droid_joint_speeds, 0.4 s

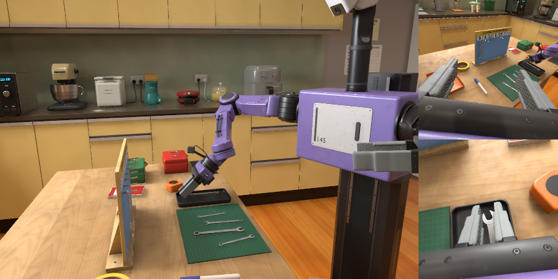R joints 99 81 55 130 3 77 73, 491 -365 772, 65 -29 -70, -41 -91 0, 21. L joints 152 88 35 104 3 -58 115, 525 291 1068, 44 -89 -14, -90 -43 -10, 94. Torso joints 635. Base. Camera 1012 544 1216, -56 -80 -23, -82 58 -2

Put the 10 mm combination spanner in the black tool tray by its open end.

[-0.02, -0.02, -0.02, -0.03, -0.02, -0.02, 0.04, 1.00, 0.00, 0.00, 0.00, 0.00, 0.00, 0.00, 0.00, 0.00, 0.000, 0.000, 0.000, 0.000]
